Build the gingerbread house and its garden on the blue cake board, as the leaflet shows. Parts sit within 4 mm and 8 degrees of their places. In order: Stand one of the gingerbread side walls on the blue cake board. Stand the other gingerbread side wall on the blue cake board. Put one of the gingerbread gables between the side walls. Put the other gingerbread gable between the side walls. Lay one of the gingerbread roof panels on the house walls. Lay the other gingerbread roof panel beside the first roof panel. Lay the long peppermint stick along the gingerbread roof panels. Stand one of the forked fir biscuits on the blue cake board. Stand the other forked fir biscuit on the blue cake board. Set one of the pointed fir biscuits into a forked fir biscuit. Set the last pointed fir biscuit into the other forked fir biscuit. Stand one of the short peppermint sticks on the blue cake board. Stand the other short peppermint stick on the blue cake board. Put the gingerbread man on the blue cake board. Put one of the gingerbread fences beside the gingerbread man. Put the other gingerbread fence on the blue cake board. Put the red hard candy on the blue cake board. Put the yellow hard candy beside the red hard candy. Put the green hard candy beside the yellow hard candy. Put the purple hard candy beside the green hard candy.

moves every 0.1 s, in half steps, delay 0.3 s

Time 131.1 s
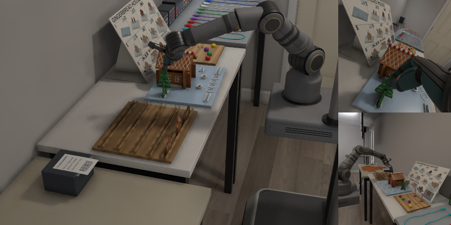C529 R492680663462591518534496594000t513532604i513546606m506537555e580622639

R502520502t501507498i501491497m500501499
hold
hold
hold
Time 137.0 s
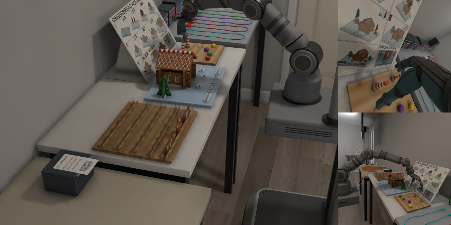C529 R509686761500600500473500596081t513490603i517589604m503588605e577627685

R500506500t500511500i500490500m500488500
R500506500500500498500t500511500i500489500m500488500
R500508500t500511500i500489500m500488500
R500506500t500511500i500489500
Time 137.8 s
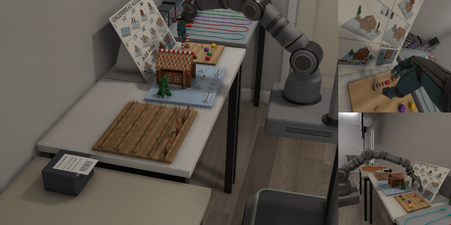C529 R509688761501600500473500596035t513515605i518564606m503562606e577627685

R500506500t500502500i500499500m500499500
R500508500
R500506500
R500506500
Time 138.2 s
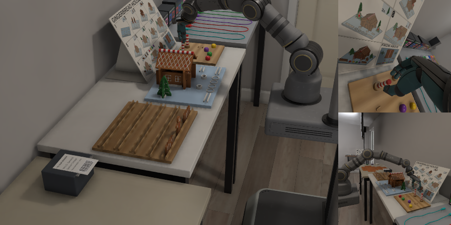C529 R509689761501600500473500596026t513519605i518558605m503559605e576627685

R500506500
R502506500
R502506500
R500506500
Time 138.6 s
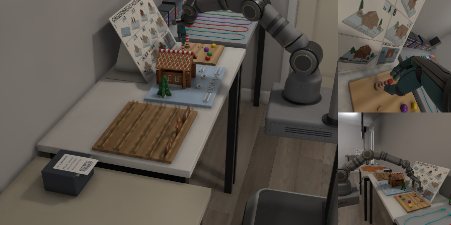C529 R509691761501600500473500596025t513521605i518558605m503558605e576628685

R500506500t500501500i500499500
R500508500t500506498i500497499m500498499
R500508500t500503500i500497500m500497500
R500512500t500505500i500495500m500495500
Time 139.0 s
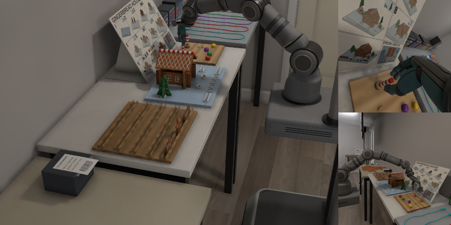C529 R510692761501600500473500596025t513521605i518558605m503558605e576628685

R500514500
R500512500t500504500i500495500m500495500
Rt500505500i500495500m500495500
Ri500495500m500495500
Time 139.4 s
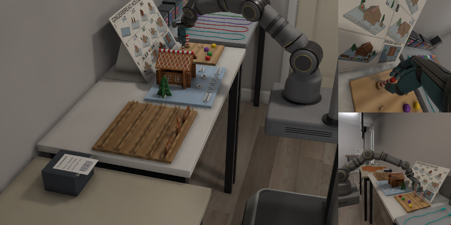C529 R509693761501600500473500596018t513524604i518555605m503555605e576628685

Rt500505500i500495500m500495500
Rt500499500i500500499m500495500
R500498500t500502499i500499499m500499499
R500490500t500507498i500496499m500499499
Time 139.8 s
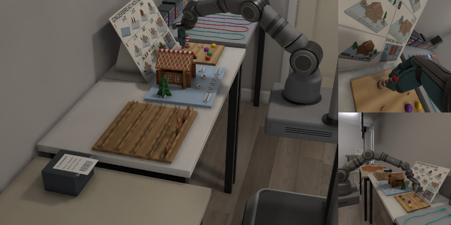C529 R509695761501600500473500596008t513529605i518550606m503549605e575629685

R502478498t500508498i500495499
R509466485
R519460469500502500500
R537466437500506500500
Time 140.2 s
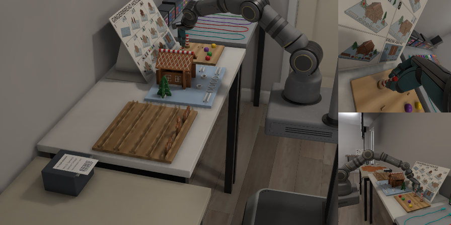C529 R509695760501600500473500596007t513529605i518549605m503547605e575629685

R551474411500508500500m501498499
R563484389500510500500
R568488382500510500500t502507498i499495499m500497499
R571494380498510500500
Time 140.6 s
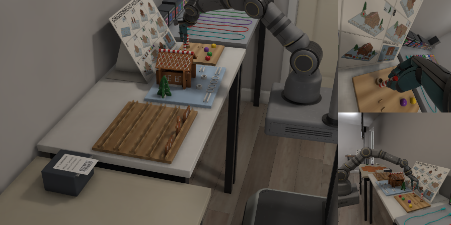C529 R512689756501600500474500597005t512530605i518548605m503548605e579623681

R569496380498510498500i499495498
R561496376498510498500
R552496371500512498500t502508498
R530494367500512498500
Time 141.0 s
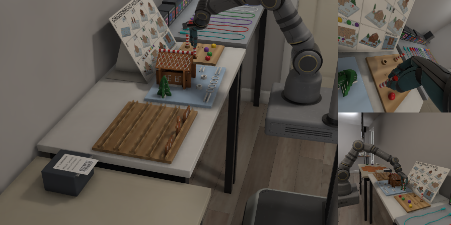C529 R523686736500600500479500598005t512530605i518548606m503547605e590611667

R510494366500514498500
R486496366498514498500
R473498370498514498500
R467500383498512498500
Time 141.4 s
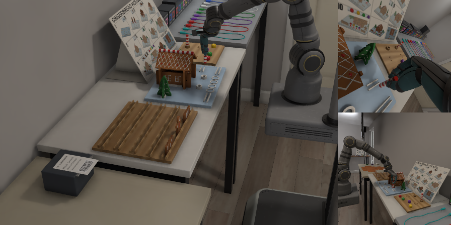C529 R533686713500600500486500599005t512530605i518548605m503547605e605605661

R468502399500510500500
R471506416500508500500
R475512429498506500500
R484520451498506500500
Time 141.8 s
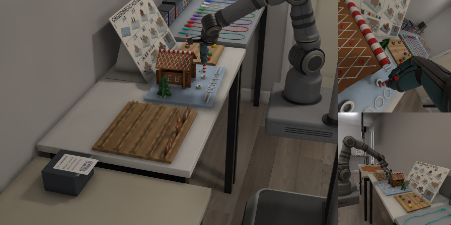C529 R530685691501600500494500600004t512530605i518548605m503547605e604605658

R490522472
R497518491
hold
hold
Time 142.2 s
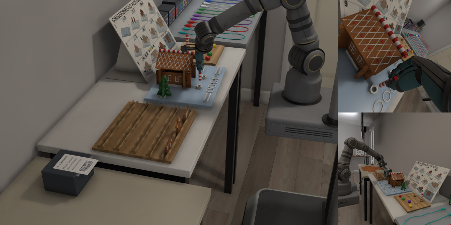C529 R525687677501600500498500600004t512530605i518548605m503547605e599607653

hold
hold
hold
R500504500502500500500t503507497
R500508498506500503500
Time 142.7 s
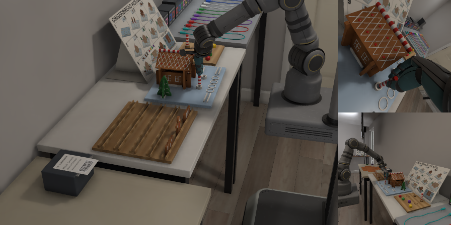C529 R525689676501600500499500600004t512530605i518548605m503547605e598608652

R500514498
R500518498
R500522500502500500500
R500522502
R500516502
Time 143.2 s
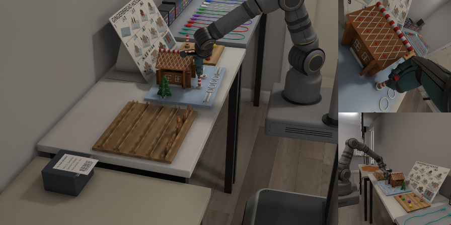C529 R525691675500600502499498600004t514530604i518548605m503547605e597608652

hold
Rt500507498m501497498
hold
hold
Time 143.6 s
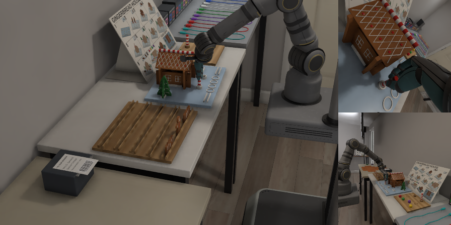C529 R525694675500600503499497600004t514531604i518548605m503547605e596609651

Rt500504499i500497499m500499499
Rt501500500i500501500m499500500
Rt500499500m500501500
Rt500499500i500502500m500502500
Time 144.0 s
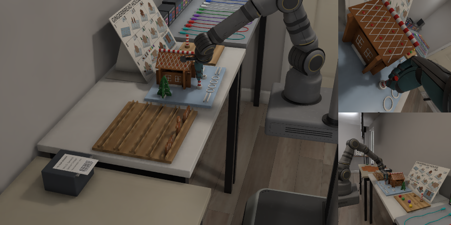C529 R525694675500600503499497600004t514530604i518548605m504547605e596609651

Rt500498500i500502500m500502500
Rt500497500i500503500m500503500
Rt500495500i500505500m500506500
hold
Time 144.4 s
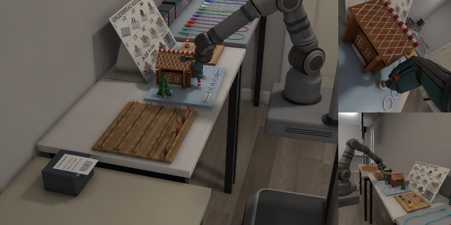C529 R525694675500600503499497600007t514529604i518549605m503548605e596609651

Rt499498500
Rt499499500
R500494502t499496500i500504500m500504500
R500484502
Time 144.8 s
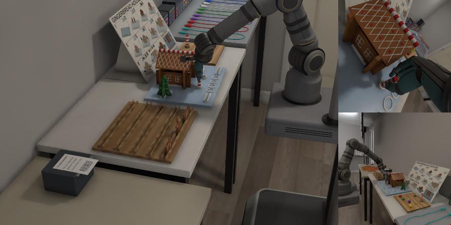C529 R525694675500600503499497600016t513525604i518554605m503554605e596609651

R502464502t500497500
R501442504
R508432526500496500500
R518438564500490500500
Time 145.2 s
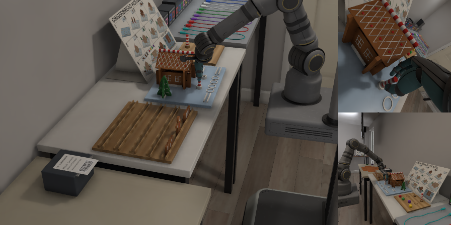C529 R525694675500600503499497600023t512522604i518557605m503557605e596608651

R530454600498484500500
R537472622498480500500
R537486630498478500500
R539496634500478498500
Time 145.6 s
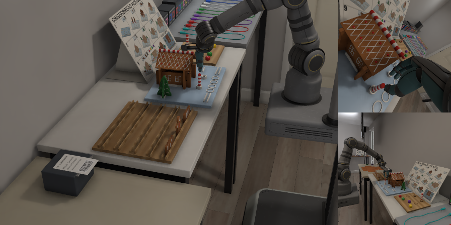C529 R526683679499600503497497600025t513521604i518558605m503558605e602606654

R532500635500480498500
R524502636500480500500
R510502637500480500500
R494502637500480500500
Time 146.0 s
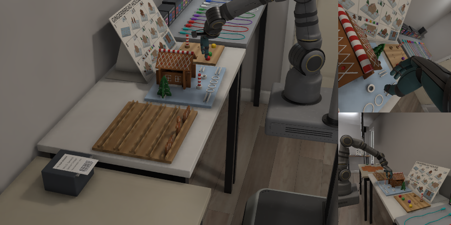C529 R533680701500600502484498599025t513521604i518558605m503558605e611603661

R477502636500480500500
R464502634500482500500
R454502632500482500500
R446504631500482500500
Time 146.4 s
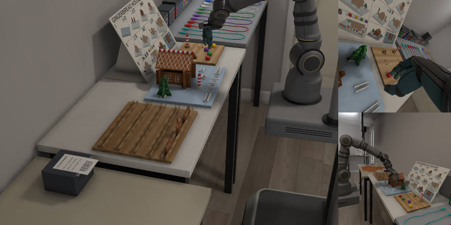C529 R535680725500600501472499596025t513521604i518558605m503558605e608604664

R445506625498482500500
R446508617498484502500
R450508603498486502500
R456510592500488502500
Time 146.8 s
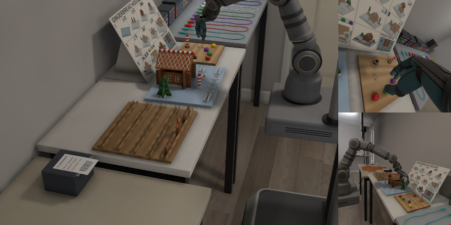C529 R529680748501600501462500593025t513521604i518558605m503558605e594610671

R460512583500488502500
R461514579500488502500
R469518564
R479524541500494502500
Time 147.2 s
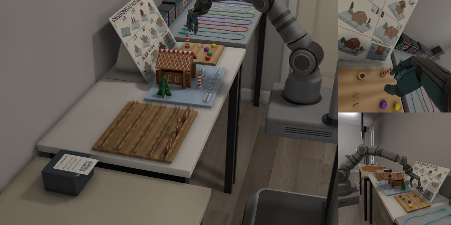C529 R521681768501600500454501589025t513521604i518558605m503558605e584621686

R491522517
hold
hold
hold
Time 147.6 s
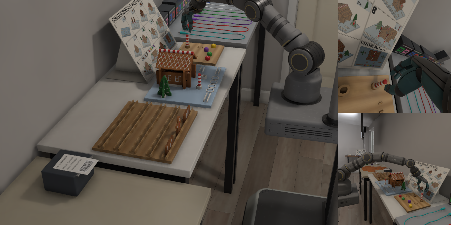C529 R515685779501600499449501586025t513521604i518558605m503558605e580634698

R500508500
R500518500t500502500i500497500m500498500
R500532500t500504500i500498500m500499500
R500540498t500506499i500496499m500499500
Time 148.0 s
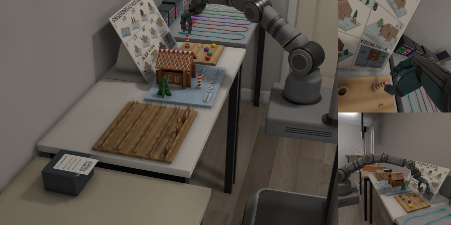C529 R515686780500600499449500586025t513521604i518558605m503558605e580635699

R500538498502500498500t500504500i500496500m500496500
R500530498t500503500i500496500
R500516500t500502500i500496500m500496500
R500508500t500503500i500495500m500496500
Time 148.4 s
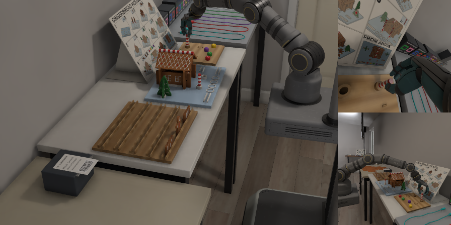C529 R515692780500600499449501586019t513525604i518555605m503557605e580635699

Rt500503500i500495500m500496500
Rt500503500i500495500m500495500
Rt500503500i500495500m500495500
R500498500t500499500i499500500m500495500
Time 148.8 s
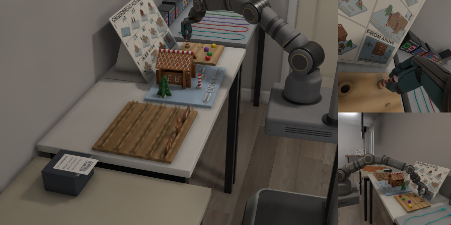C529 R515695780501600500449500586011t513528604i518550605m503552605e579636698

R500490500m500495500
R500480498t500502500i500497499m501500500
R504466488500502502500t500508498i500494498m500500499
R511460473t500507498i500495499m500501499
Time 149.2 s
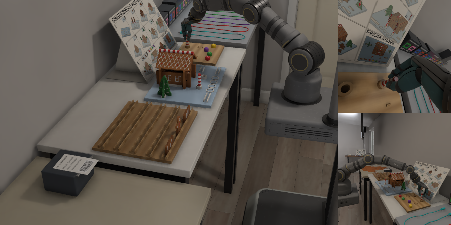C529 R515695780501600500449500586007t513528605i518548606m503547605e579636698

R522464441500506500500m500499499
R535474413500508498500t501505499
R545484390500510498500m500498499
R550488381498510500500i500495498
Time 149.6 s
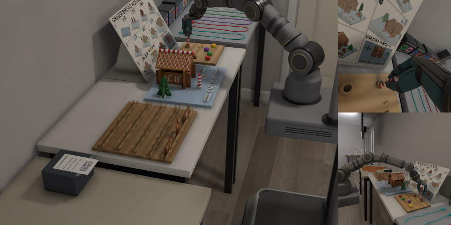C529 R516690777500600500450500586005t512529604i518547606m503547605e580632696

R551492377498510500500t501506498
R549494376498510500500t501507498i499494498m500497499
R543496375500510498500
R535496374498512498500
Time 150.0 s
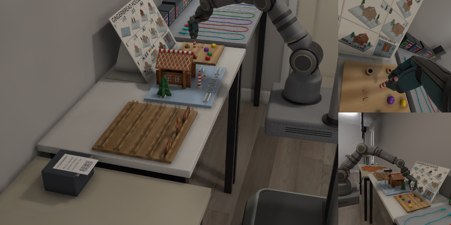C529 R523687758500600501454499589005t512529605i518546606m503547605e586618682

R524496370498512498500
R513496370498514498500
R503496371500512498500
R498496376500512498500
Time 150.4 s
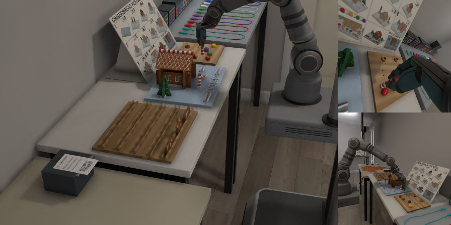C529 R530686736500600501460499592004t512529604i517546606m503546605e596608667

R496498390500512498500
R495502406500510498500
R495508420500508500500
R495514432500506500500t502505499i500496499m501499500
